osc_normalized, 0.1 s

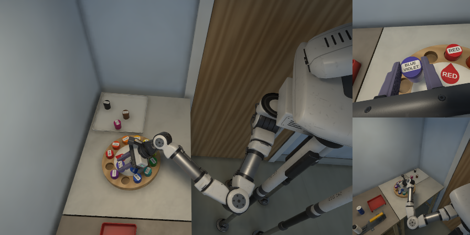R 777 344 123, 66 46 -59, 56 -83 -1, 35. Base. Camera 483 683 1029, 14 -59 -80, -94 -33 8

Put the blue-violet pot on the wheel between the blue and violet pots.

[-0.040, 0.041, -0.054, 0.006, -0.003, 0.011, 0.53, 0.000, 0.000, 0.000]
